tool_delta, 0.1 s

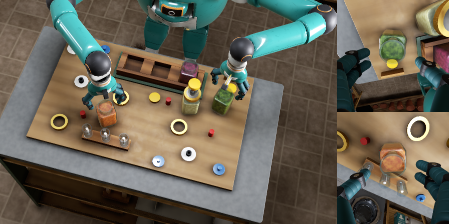R -136 1325 678, 1 100 -1, 93 0 37, 76, tips 0 -47 145, 12 46 147, -12 46 147. L 278 1324 744, 0 100 0, -86 0 52, 76, tips 0 47 145, 12 -46 147, -12 -46 147. Base. Camera 1479, 5 90 44, 100 -6 0

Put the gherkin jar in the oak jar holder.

R500500502500501501501t500500500i500500500m500500500 L501499503500500500500t500500500i500500500m500500500 B500500500
